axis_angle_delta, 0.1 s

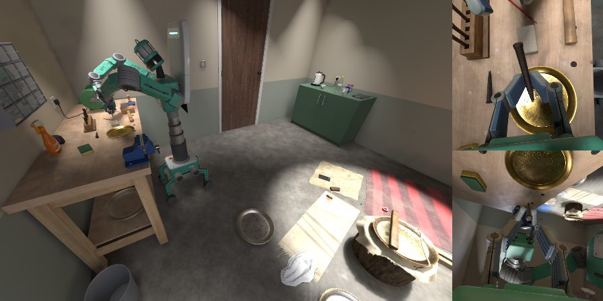R 476 -35 1102, -14 76 -63, -98 -18 0, 30. L 461 40 1042, 11 -60 -79, -98 -17 0, 10. Base. Camera 323 1494 1515, -43 -70 -57, -86 51 1

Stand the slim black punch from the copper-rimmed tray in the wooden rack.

right position: -0.1 0.0 0.0; rotation: -0.86 -0.49 -0.14 0.1
left position: -0.1 0.0 0.1; rotation: -0.87 -0.48 0.11 0.2; gripper: 0.0
base: 1.0 -0.7 -0.4
